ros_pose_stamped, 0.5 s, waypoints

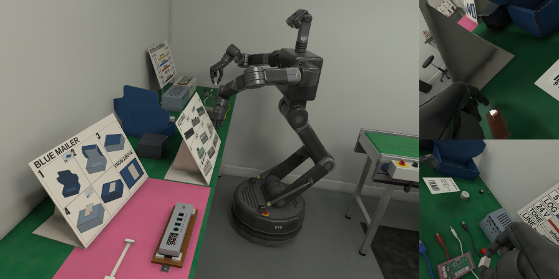R 453 -174 199, 0 0 -100, 97 24 0, 5, tips 15 32 124, 16 59 126, 6 45 63, -10 43 56, -22 42 51. L 479 190 23, 0 0 -100, -39 -92 0, 47, tips 15 -5 125, 15 -90 126, 7 -44 73, -10 -41 64, -22 -39 57. Base. Camera 663 1740 726, -10 -89 -44, -99 7 8
right_pose: {position: {x: 0.4527, y: -0.1743, z: 0.1991}, orientation: {x: 0.616, y: 0.788, z: 0.001, w: 0.002}}
right_gripper: {position: 0.0049}
right_thumb: {thumb_x: 0.0153, thumb_y: 0.0320, thumb_z: 0.1241}
right_index: {index_x: 0.0156, index_y: 0.0590, index_z: 0.1256}
right_middle: {middle_x: 0.0065, middle_y: 0.0449, middle_z: 0.0631}
right_ring: {ring_x: -0.0100, ring_y: 0.0433, ring_z: 0.0558}
right_little: {little_x: -0.0216, little_y: 0.0415, little_z: 0.0513}
left_pose: {position: {x: 0.4792, y: 0.1904, z: 0.0234}, orientation: {x: -0.980, y: 0.197, z: 0.002, w: 0.000}}
left_gripper: {position: 0.0470}
left_thumb: {thumb_x: 0.0151, thumb_y: -0.0048, thumb_z: 0.1246}
left_index: {index_x: 0.0149, index_y: -0.0900, index_z: 0.1255}
left_middle: {middle_x: 0.0066, middle_y: -0.0435, middle_z: 0.0733}
left_ring: {ring_x: -0.0103, ring_y: -0.0412, ring_z: 0.0636}
left_little: {little_x: -0.0216, little_y: -0.0392, little_z: 0.0572}
base: {forward: 0.0000, left: 0.0000, turn_left: 0.000}

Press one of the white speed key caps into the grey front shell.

right_pose: {position: {x: 0.4525, y: -0.1743, z: 0.1993}, orientation: {x: 0.616, y: 0.788, z: 0.001, w: 0.002}}
right_gripper: {position: 0.0005}
right_thumb: {thumb_x: 0.0169, thumb_y: 0.0490, thumb_z: 0.1183}
right_index: {index_x: 0.0190, index_y: 0.0419, index_z: 0.1191}
right_middle: {middle_x: 0.0064, middle_y: 0.0444, middle_z: 0.0637}
right_ring: {ring_x: -0.0103, ring_y: 0.0428, ring_z: 0.0559}
right_little: {little_x: -0.0210, little_y: 0.0411, little_z: 0.0518}
left_pose: {position: {x: 0.4807, y: 0.1913, z: 0.0372}, orientation: {x: -0.932, y: 0.363, z: 0.000, w: 0.001}}
left_gripper: {position: 0.0465}
left_thumb: {thumb_x: 0.0151, thumb_y: -0.0047, thumb_z: 0.1246}
left_index: {index_x: 0.0151, index_y: -0.0887, index_z: 0.1254}
left_middle: {middle_x: 0.0066, middle_y: -0.0437, middle_z: 0.0743}
left_ring: {ring_x: -0.0103, ring_y: -0.0403, ring_z: 0.0654}
left_little: {little_x: -0.0216, little_y: -0.0392, little_z: 0.0595}
base: {forward: 0.0000, left: -0.0001, turn_left: 0.000}
